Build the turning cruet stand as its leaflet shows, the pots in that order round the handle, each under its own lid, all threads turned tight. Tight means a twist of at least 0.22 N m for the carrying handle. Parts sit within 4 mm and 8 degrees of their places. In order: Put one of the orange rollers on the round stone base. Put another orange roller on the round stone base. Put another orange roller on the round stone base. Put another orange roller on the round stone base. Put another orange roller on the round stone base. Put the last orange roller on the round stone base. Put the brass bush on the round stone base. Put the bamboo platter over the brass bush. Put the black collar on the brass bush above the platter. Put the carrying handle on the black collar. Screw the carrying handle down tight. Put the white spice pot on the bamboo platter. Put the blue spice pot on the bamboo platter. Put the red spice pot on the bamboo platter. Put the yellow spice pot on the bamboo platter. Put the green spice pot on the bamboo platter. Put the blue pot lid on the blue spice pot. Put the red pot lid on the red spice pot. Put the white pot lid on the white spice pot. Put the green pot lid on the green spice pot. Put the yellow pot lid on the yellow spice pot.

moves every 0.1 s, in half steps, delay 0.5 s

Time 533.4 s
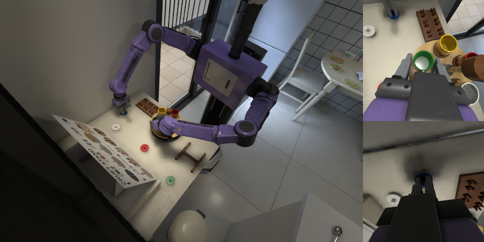C552 R434717428500600500559500580013e477600468 L489697402468571563589500545058e586636349

R626426427501418498500e548446499 L444590359502438501500
R632438426501414498500e544458495 L458588387499452502500
R636446425501412498500e539468489 L472574423499466502500
R640456423500410500500e536476483 L484550457
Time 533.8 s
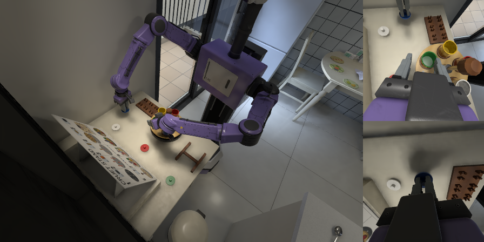C552 R442703424500600499545501589013e483590471 L485690392459571557581500559058e589633348

R642462421500410500500e531484476 L493528481
R643470420500408500500e527492468
R643478420500410500500e524502460
R642490421500410500500 L500502500
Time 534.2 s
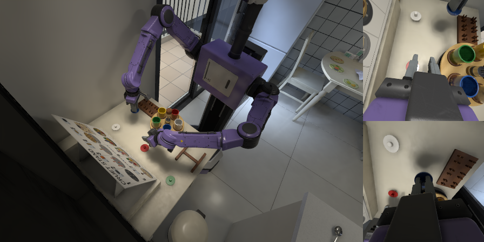C552 R461692413500600500504500600013e490582471 L477702371443570543560499580029e588639349

R632504426498416499500
R602520443500434497500
R568530464500458497500
R535526480498478499500
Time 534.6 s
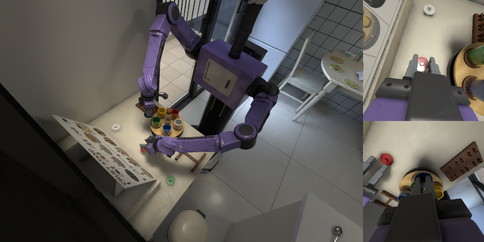C552 R483686402500600500457500590013e495580466 L476707368441570539555500583029e588641349

R515516492
hold
hold
hold
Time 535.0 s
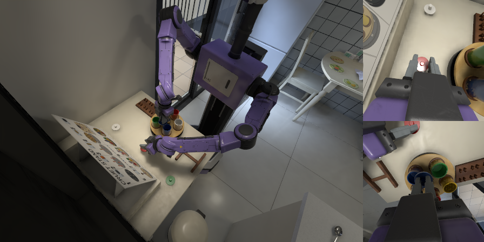C552 R502687391500600500424500565013e498583458 L476707368441570539555500583029e588641349

hold
R500502497 L499514502
R501506496 L497528503
R501508496 L499538504
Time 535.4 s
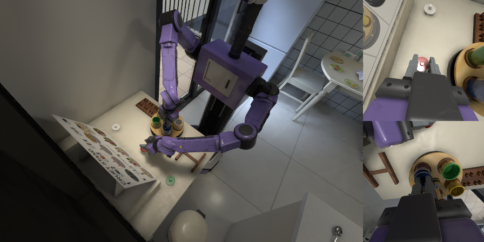C552 R505690390500600500420500560013e499584457 L476707368441570539555500583029e588641349

R500508497 L499538502
R501512498 L499530502
R500514500 L500522500
R500514500
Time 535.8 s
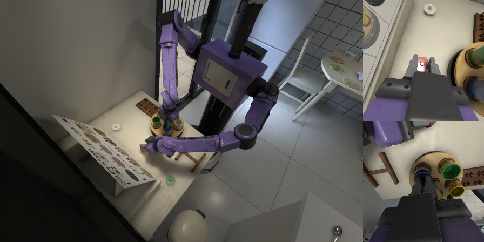C552 R505690390500600500420500560013e499584456 L476709368441570539555500583029e587642350

R500512500500500500511 L502506501500498500470
L500502500
hold
hold
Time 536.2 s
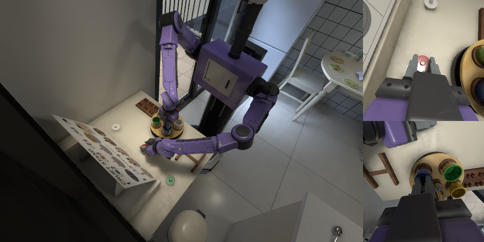C552 R506692389500600500420500560013e499585455 L475714368441570539555500583029e586645351

R500496500
R500480500
R494462500500502500500 L500498500
R464454506500510500500 L500488500
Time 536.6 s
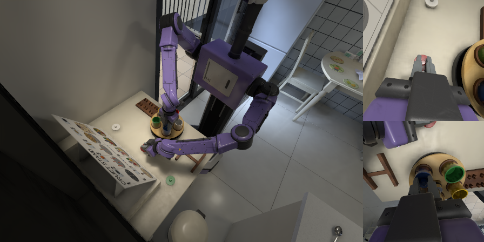C552 R505693389500600500420500560024e499586454 L475715368440570539555500584012e586645351

R424460511500522500506e473494535 L502470501
R381480519501536498500e460510534 L506436508500502500500
R351502522501544498500e450524528 L514402515
R336520525500548500500e449536519 L536378531501506498500
R330530525502550501500e447546512 L564368545501510498500
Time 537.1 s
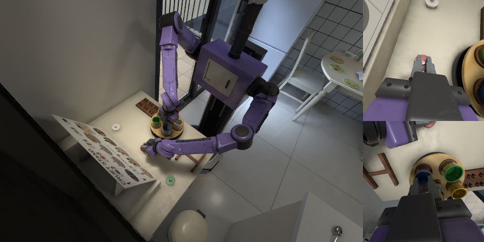C552 R505690389500600500420500560024e499584457 L475715368440570539554500584012e586645351

R329540527500550503500 L599376554501514498500
R329546527502552501500 L628392557500516500500
R330552525500550503500 L648414559501518498500
R332558524500550503500 L656432564501518498500e630446472
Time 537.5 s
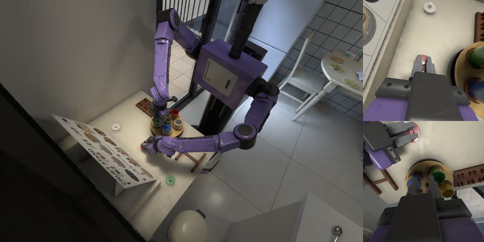C552 R488687391501600500432501573030e492586461 L476705369440570539555500584012e589636348

R337566523499548502500 L656450576501520498500e622460481
R349572523499544502500 L646464597501520498500e600468491
R384572519499534502500 L611482625501522498500e550466501
R422564514500524503500 L571498651501520498500e487462512
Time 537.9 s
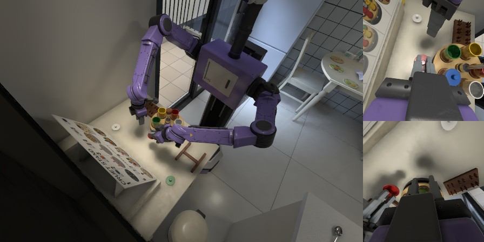C552 R461693394501600500454500589030e484596461 L491686377443570542560501580012e604621342

R457546507 L525518661501518498500e422456526
L493536658500514500500e381458540
L482548622500510500500e385468541
L482552582e409484535
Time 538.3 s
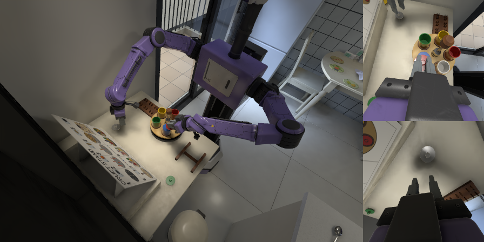C552 R437703397501600500477500597030e478612458 L514679389447570547567501575012e621615340

L490538542e446494522
L496522517e472500511
Le488502505
hold
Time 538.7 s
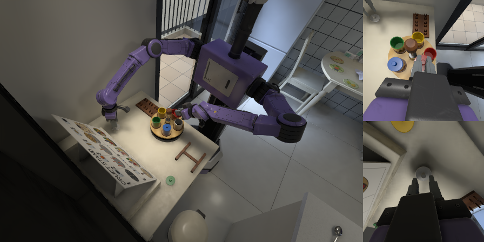C552 R429710398500600501485499599030e477618457 L517681413452571552573500568012e607609344

hold
hold
R500514500 L500502503
R501528498 L499506504
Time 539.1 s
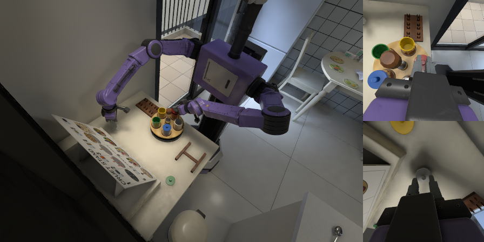C552 R429710398500600500485500599030e477618457 L515687420453571553574500567012e600608347

R502538501 L499508504
R502538501 L497508503
R500530500 L499510502
R500520500 L500514500
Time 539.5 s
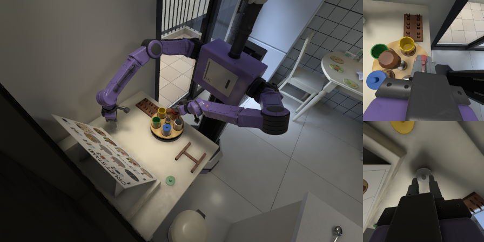C552 R429710398500600500485500599030e477619457 L515687420453571552574500567012e600608347

R501510498 L500514500
R501506498500500500471 L500512500500500500511
hold
R500502500
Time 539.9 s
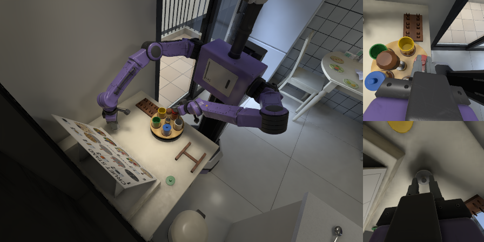C552 R429715398500600501485499599030e477622456 L515688421453571553574500567012e599608348

hold
R502498501 L500498500
R507482501 L500482500
R517462499 L504462495
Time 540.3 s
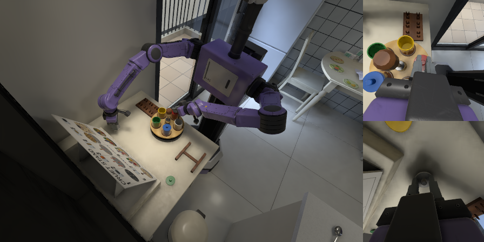C552 R429717398500600500485500599014e477623455 L515690421453571553574500567023e598608348

R551436493 L516450469500494500500
R586418487 L531450437500486500506
R619410473e535386512 L541464398500476500500
R637412460 L544482366500470500500
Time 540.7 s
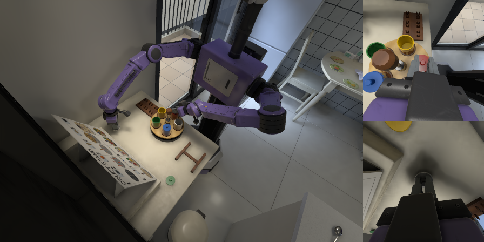C552 R430717398500600501485499599013e477623455 L515690421453571553574500567023e598608348

R647420449 L534500344500464500500
R649428441 L520512335500462500500
R651436438 L506522331501460498500
R654440437e569444472 L493528330501460498500
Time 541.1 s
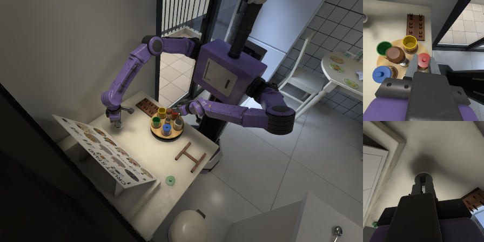C552 R439706397499600500485500599013e480609457 L518683413450571549570500571029e608606345

R658444446 L482534328500460500500
R663448455 L475538330498460499500
R667452478 L469542331498460499500e508536491
R667458502 L468544332498460499500e492540491
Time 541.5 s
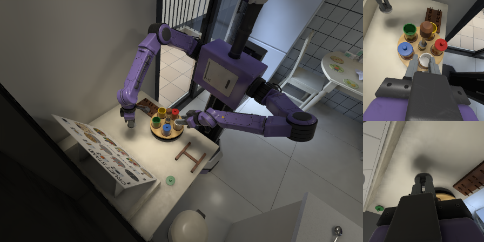C552 R462695388499600500485500599013e489596455 L523684390441570539555500583029e626609342

R662468536 L468548332500462500500e484538491
R654482567 L471554335499462502500e475538492
R637502592 L475560342499464502500e470542492
R618520605 L481568354497466500500e471546494
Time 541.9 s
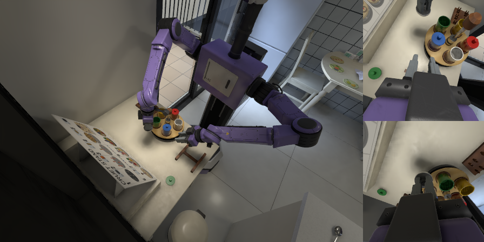C552 R487686381499600500485500599013e501587451 L520689364434571527537499593029e631614340

R585538589 L487566389498472499500e473544495
R553546561 L493560428e479536497
R525538532 L496542462e486526498
hold
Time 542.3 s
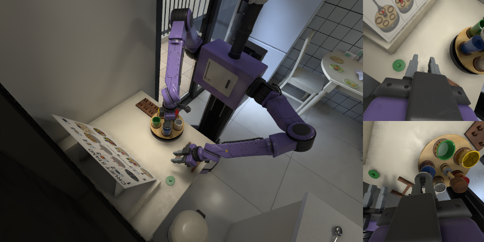C552 R511683389499600500485500599013e512576456 L516697338430571514518499598029e629621339

R503508505498500499500 L498510493499498502500
L498502499499498502500
L500500500
hold
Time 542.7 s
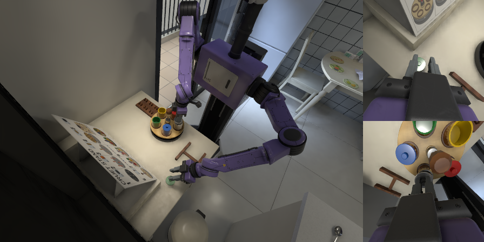C552 R521689401500600500485499599013e518573458 L515706324430571505507499600029e625628338

hold
R500502497 L499514502
R500504497 L499528502
R500508497 L499538502
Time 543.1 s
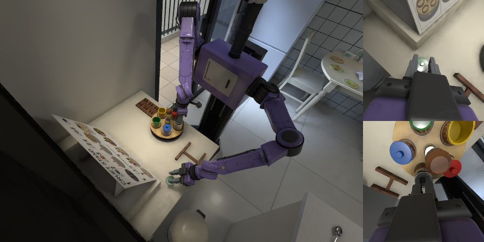C552 R522690401500600500485500599013e517573458 L514707323429571504506500600029e625628338

R498508499 L499538502
R500512500 L499530502
R500514500 L499522502
R502514501 L500512500
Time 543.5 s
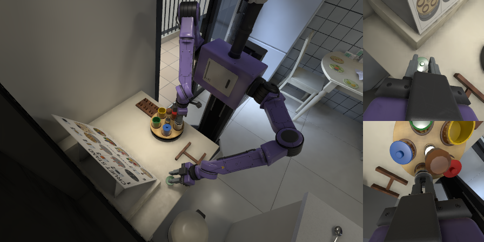C552 R522690401500600500485500599013e517573458 L514709323429571504506500600029e624629338

R500512500500500500511 L500506500500500500470
hold
hold
hold
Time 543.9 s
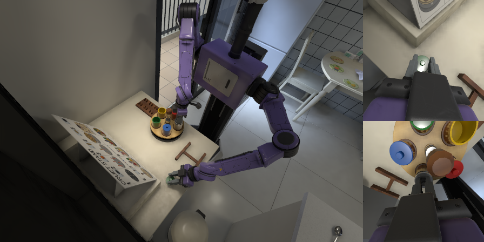C552 R522692401500600500485500599013e517574456 L514714324429571504506500600029e623632338

R502496501 L500496503
R502480501 L498482509500502500500
R499458502 L493462520500508500500
R494428500499500502500 L483436557500522500500
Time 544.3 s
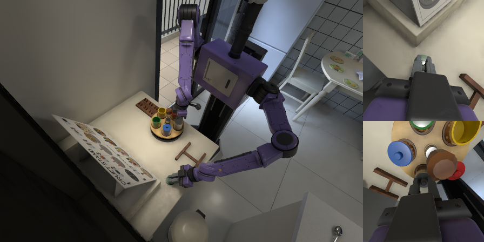C552 R522693401500600500485500599024e517574455 L514715324429571504506500600012e623633338

R482404500499498504506e498468564 L472418594500536500500
R453386499498494509500 L460410629500548500500
R423384500495490512500 L454412648500556500500
R387400500493486518500 L451416661500560500500
R361426502490482523500 L450422665500562500500
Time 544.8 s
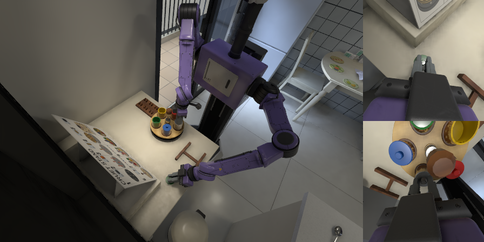C552 R522690401500600500485500599024e518572459 L513712325429571505508500600012e623630338

R342456506491480526500 L450428668500564500500e433498511
R333478510489480528500e462504535 L452434670500564500500
R329498511488480529500e455510527 L452442670503566500500
R328512513488480529500e452516519 L452450672503566500500
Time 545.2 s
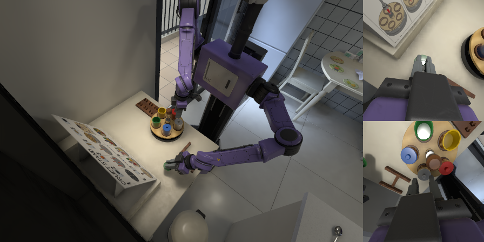C552 R514673400496600498482502598030e516567470 L507699344433571522531500595012e620626338

R329526514488478529500e451520511 L452466672503566500500
R331534513488478529500e449524504 L456484665502562501500
R333542510487478531500e449530495 L467510627502548501500
R336546507487480531500e444536489 L479530582500532500500
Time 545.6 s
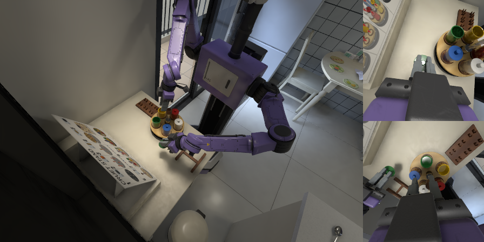C552 R491666400484598491472505596030e510567476 L499688369444571543561500579012e608626340

R338552501488480529500e443544480 L489530541
R342556496488480529500e440552472
R343562489488480529500e439562463
R346566483488480529500e439572458
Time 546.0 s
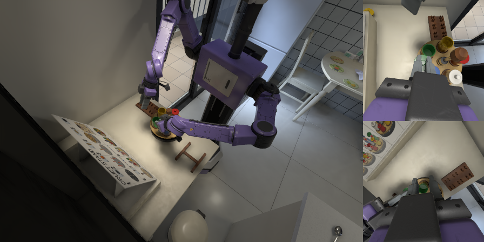C552 R465669402472594482461506592030e502571478 L491683395462571560584500554012e591629347

R349572476488480526500e438586452
R353576468488480526500e438600452
R359580458488480526500
R369586453489482525500
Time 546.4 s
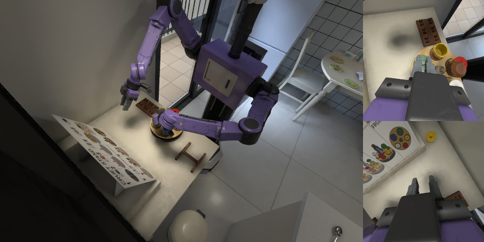C552 R440677401461588472450505587030e492579474 L489687402468571563589500545012e587631349

R387590453490484521500
R409592459493486518500
R440580472494492513500
R468562485 L502500501
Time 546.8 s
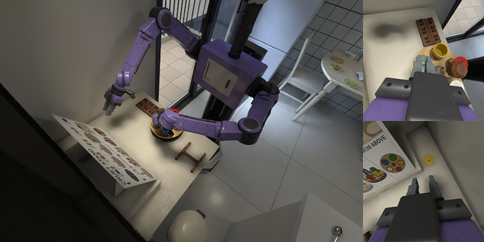C552 R417688397453580462441503581030e482593468 L489687402468571563589500545012e587631349

R488538492
hold
hold
hold
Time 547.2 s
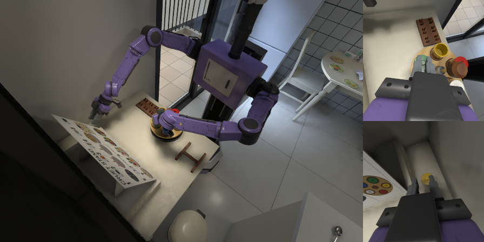C552 R400701390449573455434500575030e474614464 L489687402468571563589500545012e587631349

hold
hold
R500514497 L499502502
R500528497 L499506504
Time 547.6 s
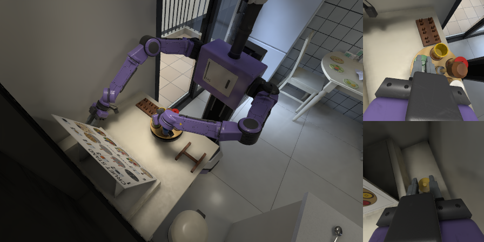C552 R397707388447571453434500575030e474618462 L489687402468571563589500545012e587631349

R498536499 L498508506
R498538499 L497510503
R498528499 L499512502
R500522500 L502514501
